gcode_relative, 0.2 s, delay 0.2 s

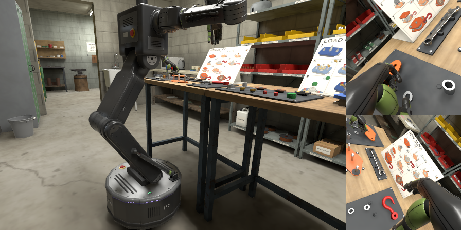R 356 -230 1126, 0 0 -100, 89 45 0, 96, tips 15 -12 123, 21 106 124, 4 106 125, -13 107 122, -28 104 102. L 532 344 897, -7 -11 -99, -82 57 0, 23, tips 17 -20 106, 17 -74 108, 6 -44 74, -10 -40 66, -21 -39 60. Base. Camera -593 -1010 996, 62 74 -26, 77 -64 1

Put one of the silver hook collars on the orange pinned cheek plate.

T2 G91 G1 X-1.6 Y2.2 Z-15.5 A0.2 B-0.1 C-0.2 S23.6
